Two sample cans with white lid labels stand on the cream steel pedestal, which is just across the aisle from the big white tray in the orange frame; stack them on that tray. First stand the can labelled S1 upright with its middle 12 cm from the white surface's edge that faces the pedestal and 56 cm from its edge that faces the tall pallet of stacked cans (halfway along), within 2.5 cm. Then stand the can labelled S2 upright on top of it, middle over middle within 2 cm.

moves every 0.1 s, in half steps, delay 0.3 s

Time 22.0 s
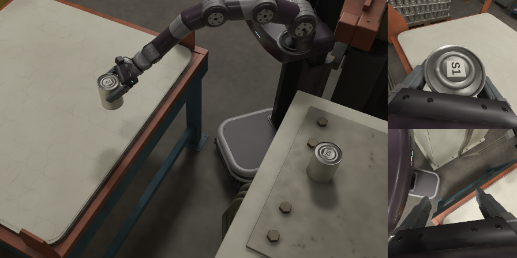C554 R518759577506591460425477438094e559666637 L408802513421553470464500593087e510729538

L484520522
L489512514500504500500
L497504508
L502496504
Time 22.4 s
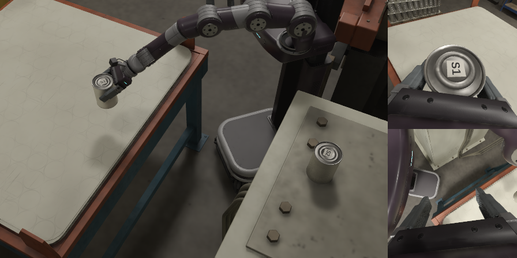C554 R518759577506591460425477438094e559666637 L401812522419553476472500596087e507743541

hold
hold
hold
hold
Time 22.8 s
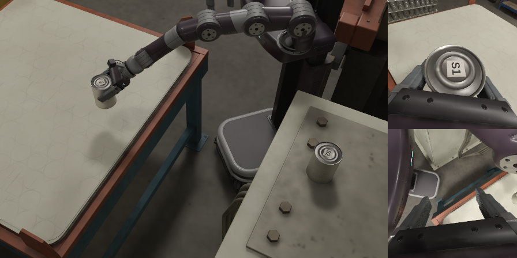C554 R518759577506591460425477438094e559666637 L399814524418553477473500596087e506748542

L504494498
L505494497
hold
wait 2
R503502501 L504498500
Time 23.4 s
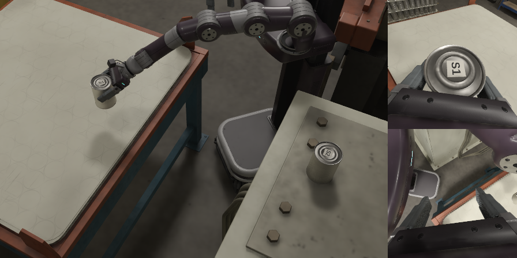C554 R518759577506591460425477438094e558666637 L399814524418553477473500596087e506748542

R503512501e496512497 L504508500e500514500
R503526501e499528498 L504522500e500528500
R503538501e497540499 L504536500e500540500
R503548501e493542495 L503544501e500550500
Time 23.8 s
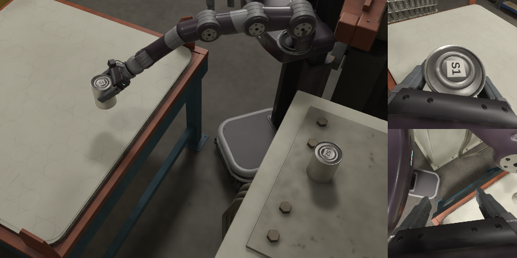C554 R518760577506591460425477438094e558666637 L399815524418553477473500596087e506748542

R504548500e493540495 L503544501e500550500
R504542500e496540497 L504538503e500544500
R504536500e499540498 L504532500e500538500
R503536501e499540498 L505534502e500538500
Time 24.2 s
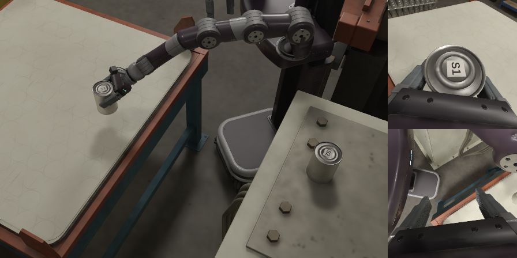C554 R518769577506591460425477438094e558673637 L399825524418553477473500596087e506756541

R503538501e499540498 L504530500e500538500
R503540501e496540497 L504536500e500540500
R503536501e499540498 L503532501e500538500
R503536501e499540498 L505534502e500540500
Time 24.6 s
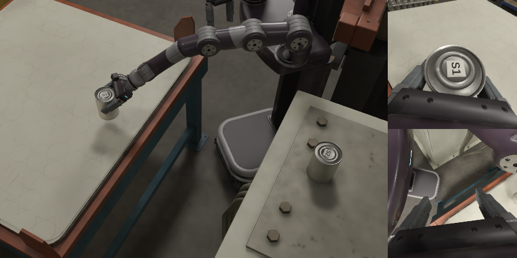C554 R518778577506591460425477438094e558682637 L399833524418553477473500596087e506766541

R504538500e499540498 L503532501e500538500
R504534500e500540500 L504530500e500536500
R503524501e505538504 L504520500e500524500
R503510501e504522503 L503504501
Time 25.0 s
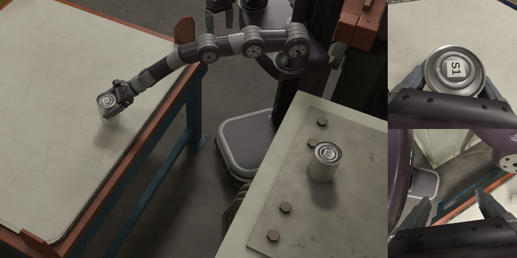C554 R518787577506591460425477438094e558691637 L399842524418553477473500596087e506774542

hold
hold
hold
L504496500
